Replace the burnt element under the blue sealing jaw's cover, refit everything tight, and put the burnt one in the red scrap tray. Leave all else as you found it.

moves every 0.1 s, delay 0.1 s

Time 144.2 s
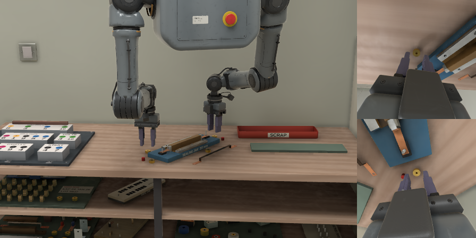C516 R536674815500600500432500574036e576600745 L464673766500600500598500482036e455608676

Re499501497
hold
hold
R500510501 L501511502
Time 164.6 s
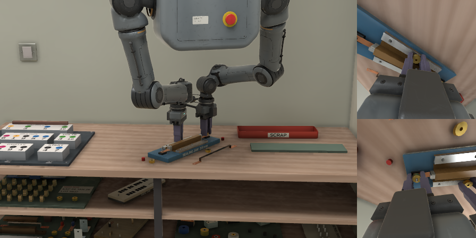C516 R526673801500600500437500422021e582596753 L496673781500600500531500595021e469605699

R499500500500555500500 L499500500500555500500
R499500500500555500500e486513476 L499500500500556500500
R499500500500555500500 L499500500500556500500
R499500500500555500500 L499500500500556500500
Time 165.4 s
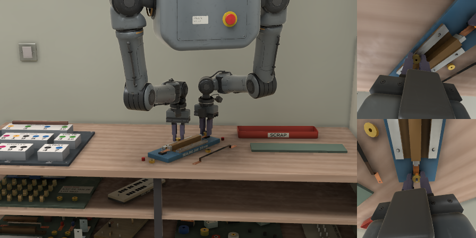C516 R526673801500600500421500561021e573604735 L496673781500600500596500472021e462606698

R500500500500555500500 L499500500500557500500
R500500500500555500500 L499500500500556500500
R500500500500555500500 L499500500500556500500
R500500500500555500500 L499500500500556500500
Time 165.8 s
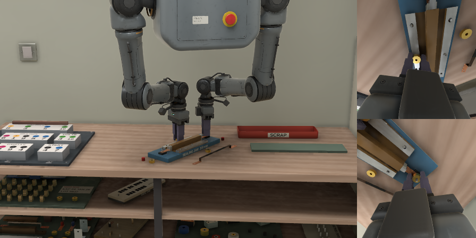C516 R525673801500600500493500600021e571606728 L496673781500600500543500410021e460605701

R500500500500555500500 L499500500500556500500
R500500500500554501500 L499500500500556500500
R500500500500555501500 L499500500500557500500
R500500500500555501510 L499500500500556500510
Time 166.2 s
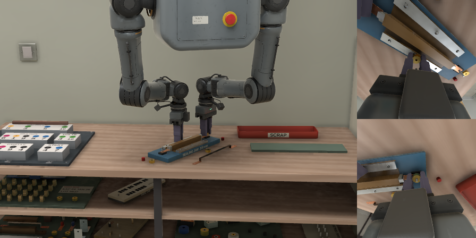C516 R526673801500600500569500572021e570607724 L496673781500600500462500407021e457604706

R500500500500555501500 L499500500500556500506e488492519
R500500500500547501500 L499500500500549500500
R500500500500508501500 L499500500500510500500
R499500500500467501500 L499500500500468500500
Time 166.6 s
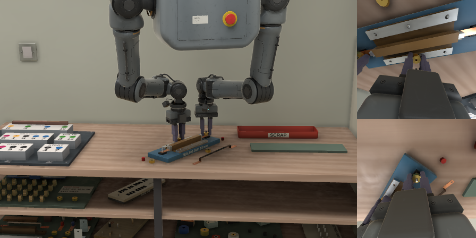C516 R526673801501600500600499501024e568606723 L496674781500600500407500462026e453601715

R500500499500448500500 L502500498500449500500
R500500499500445500500 L501500499500446500500
R500500500500445500500 L500500501500446500500
R500500500500446500500 L499500501500446500500
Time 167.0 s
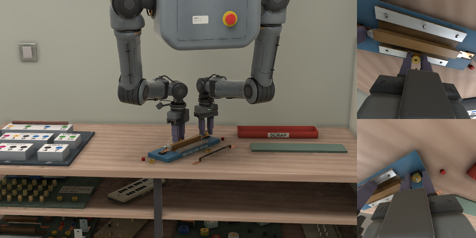C516 R526673801500600500579500561031e570606723 L496674781500600499447500415027e457603708

R500500500500446500500 L500500500501446501500
R499499501500446500500 L500500499500446501500
R500500501500446500500 L500500500500446500500
R500500500499446500500 L500500501501446500500
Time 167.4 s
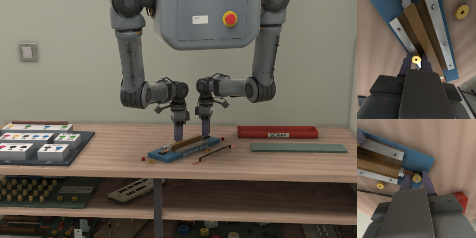C516 R525673801500600500509500600031e571606727 L495674781500600499527499404027e460605701

R500500500499446500500 L500500500501446500500
R500500500500446500500e503497514 L500500500500446500500
R500500500500446500500 L500500501500446500500
R500500499500445500500 L501500500500446500500
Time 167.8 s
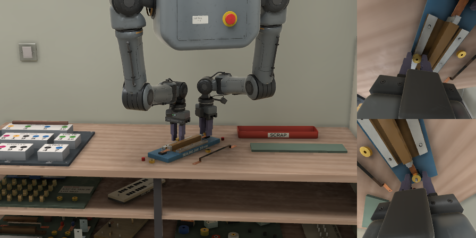C516 R525673801500600500433500574031e573605733 L495674781500600500589500455027e462606698

R500500500500446500500 L500500500500446500500
R501500500499446500500 L500500500500446501500
R500499500499446500500 L500500500500446501500
R500499500500446500500e512489523 L500499501500446500500
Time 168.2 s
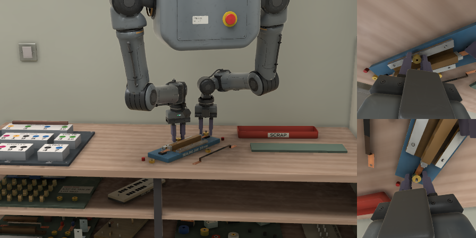C516 R526674801500600500400500500031e577601743 L495674781500600500594500535027e464606697

R500500500500446500500 L500500500500446500500
R500501500499450500469 L500500500500449500473
R500500500499467500500 L500500501500467500500
R500500500500486501500 L499500500500486501500
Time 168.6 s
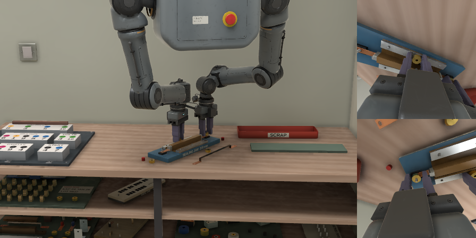C516 R526673801501600500431501428031e582596753 L496673781500600500539500592027e469605699

hold
R500500500500500500500 L500500500500500500500
hold
hold
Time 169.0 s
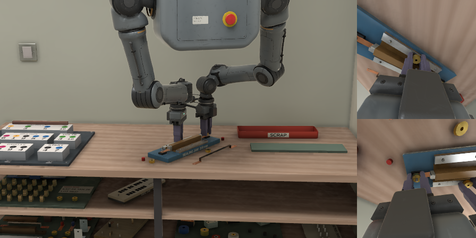C516 R526673801500600500441500419021e584595755 L495674781500600500527500596021e470605700

L499500500500500500500
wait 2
R499500500500523500500e493507489 L500500500500523500500
R499500500500546500500 L500500500500546500500
R499500500500555500500 L499500499500555500500
R499500500500555500500e486512477 L499500499500556500500
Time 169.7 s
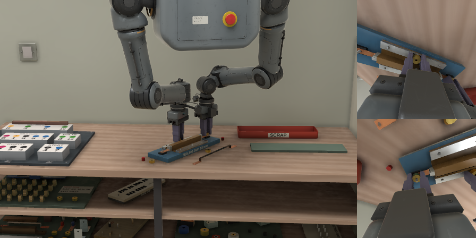C516 R526673801500600500417500444021e581598751 L496674781500600500557500582021e467605699

R499500500500555500500 L499500499500556500500
R499500500500556500500 L499500499500556500500
R499500500500556501500 L499500499500556500500
R499500500500555501500 L499500499500556500500
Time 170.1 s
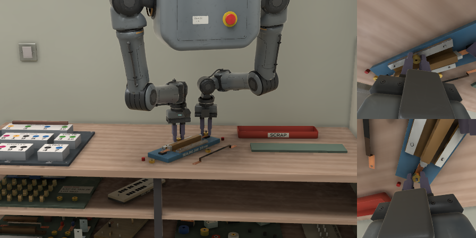C516 R526673801500600500403500524021e575602741 L496674781500600500599500513021e464606698

R500500500500555501500 L499500499500556500500
R500500500500555501500 L499500499500556500500
R500500500500555501500 L499500499500556500500
R500500500500555500500 L498500499500556500500
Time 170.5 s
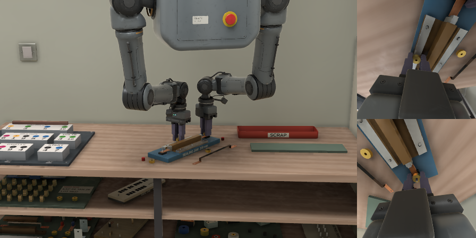C516 R526673801500600500453500588021e572605731 L496674781500600500576500435021e461606699

R500500500500555500500 L498500499500556500500
R500500500500555500500 L498500499500556500500
R500500500500555500500 L498500500500556500500
R500500500500555500500 L498500500500556500500
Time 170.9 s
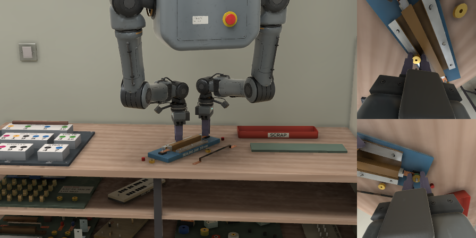C516 R526673801500600500534500594021e570606726 L496674781501600500503500400021e459605703

R500500500500555500500 L498500500500556501500
R500500500500555500511 L498500500500556501510
R500500500500554500500 L498500500500556501506
R500500500500547500500 L498500500500549501500
